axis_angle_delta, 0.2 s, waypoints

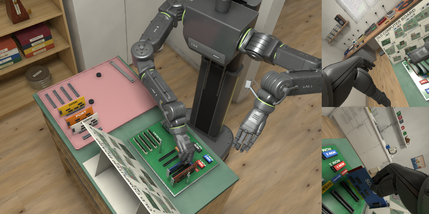R 576 207 106, 37 8 -93, 21 96 17, 0, tips 13 35 103, 20 43 105, 6 43 105, -8 35 47, -18 35 43. L 501 364 340, 0 0 -100, -100 0 0, 81, tips 13 10 103, 18 -89 104, 3 -90 105, -11 -90 102, -24 -88 86. Base. Camera 1150 473 1202, -52 -35 -78, -61 79 4

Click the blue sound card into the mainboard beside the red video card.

right position: 0.0 0.0 -0.8; rotation: 0.49 -0.83 -0.26 0.3; thumb: 0.7 3.7 -2.7; index: -0.6 -2.1 -1.2; middle: -0.3 -2.1 -1.5; ring: 0.0 0.0 0.0; little: 0.0 0.0 0.0
left position: 0.0 0.0 0.0
base: 0.0 0.0 0.0
